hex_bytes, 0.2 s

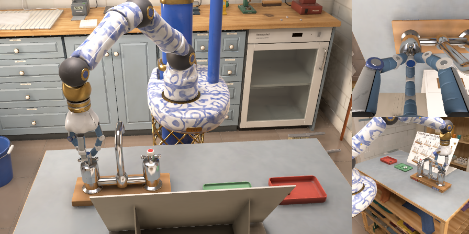R -259 623 855, 0 100 -1, 89 0 -45, 14, tips 0 -14 146, 13 8 146, -13 7 146. Base. Camera 1616, 0 51 86, 100 1 0

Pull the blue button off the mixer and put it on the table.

800800800800800800EB48008008007F27EF7F380E7FE7F5800800800
